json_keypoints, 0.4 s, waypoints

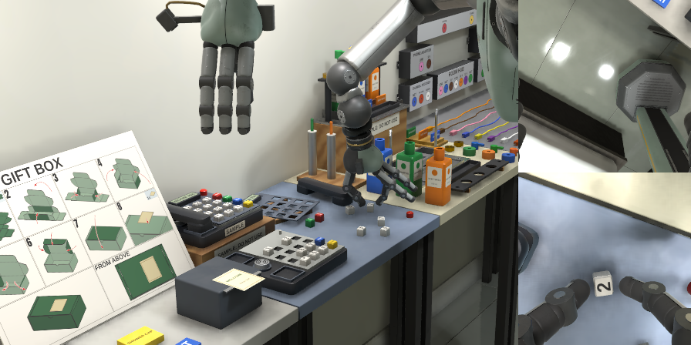R 339 -452 30, -15 -18 -97, -99 11 13, 23, tips 0 -21 145, 23 102 129, 0 20 147, -23 101 131. L 479 410 472, 0 0 -100, 0 -100 0, 126, tips 0 76 145, 23 -74 147, 0 -74 147, -23 -74 147. Base. Camera 262 1490 743, 16 -94 -31, -99 -16 -3
{"right": {"points": [357.0, -431.1, 147.1, 360.2, -454.6, 27.5, 317.9, -449.9, 33.2], "thumb": [0.0, -21.1, 144.9], "index": [23.0, 102.3, 129.2], "middle": [0.0, 19.5, 146.9], "ring": [-23.0, 100.7, 130.9]}, "left": {"points": [479.7, 410.2, 591.8, 479.5, 337.1, 471.8, 479.5, 483.2, 471.8], "thumb": [0.0, 75.7, 144.9], "index": [23.0, -74.1, 146.5], "middle": [0.0, -74.1, 146.5], "ring": [-23.0, -74.1, 146.5]}, "base": [0.0, 0.0, 0.000]}

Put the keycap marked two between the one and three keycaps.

{"right": {"points": [356.4, -430.4, 140.5, 348.4, -452.7, 22.5, 328.7, -450.5, 25.1], "thumb": [0.0, -13.9, 144.9], "index": [23.0, 101.8, 129.5], "middle": [0.0, 10.4, 147.0], "ring": [-23.0, 103.6, 128.2]}, "left": {"points": [479.6, 410.3, 591.7, 479.5, 337.2, 471.7, 479.5, 483.3, 471.7]}, "base": [0.0, 0.1, 0.000]}
